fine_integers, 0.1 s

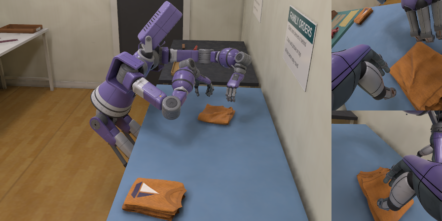R 427 67 940, -3 11 -99, 80 60 4, 39, tips 15 19 124, 21 73 126, 4 74 125, -13 75 122. L 593 77 937, 2 8 -100, 22 97 8, 38, tips 15 -20 124, 21 -73 125, 4 -74 125, -13 -74 122. Base. Camera 913 -1797 1720, -33 85 -42, 93 36 0
42701,6695,94002,-13715,-27354,-1243,3910,1523,1942,12419,2093,7341,12558,375,7363,12522,-1277,7482,12154,59262,7656,93686,3453,31094,1272,3849,1487,-2009,12439,2083,-7349,12520,379,-7366,12502,-1280,-7407,12203,0,0,0

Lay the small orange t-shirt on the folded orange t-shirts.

42696,5856,93603,-15759,-26054,-1157,3849,1523,2034,12419,2092,7419,12557,372,7355,12525,-1277,7402,12154,59474,6889,93287,4007,31078,1356,3862,1492,-1952,12437,2085,-7316,12522,377,-7359,12506,-1283,-7390,12204,-8,-22,1
